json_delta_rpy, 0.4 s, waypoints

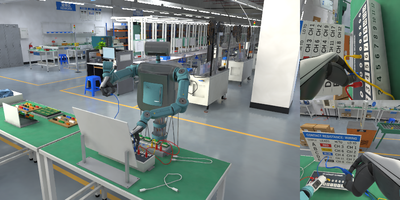R 622 0 401, -11 58 -81, 91 -26 -31, 1, tips 18 35 106, 19 56 108, 7 45 62. L 657 227 102, 34 45 -82, -81 59 -2, 0, tips 16 -38 124, 16 -59 125, 7 -45 63. Base. Camera 1742 1089 832, -79 -54 -28, -57 82 1

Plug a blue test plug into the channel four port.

{"right": {"grip": 0.00, "thumb": {"thumb_x": 0.2, "thumb_y": 16.0, "thumb_z": -9.0}, "index": {"index_x": 4.2, "index_y": -17.4, "index_z": -14.8}, "middle": {"middle_x": 0.0, "middle_y": 0.0, "middle_z": -0.1}}, "left": {"position": {"x": -0.3, "y": 0.5, "z": -3.3}, "thumb": {"thumb_x": 3.4, "thumb_y": -23.7, "thumb_z": -10.0}, "index": {"index_x": 4.0, "index_y": 22.5, "index_z": -9.9}, "middle": {"middle_x": 0.0, "middle_y": -0.1, "middle_z": 0.0}}}
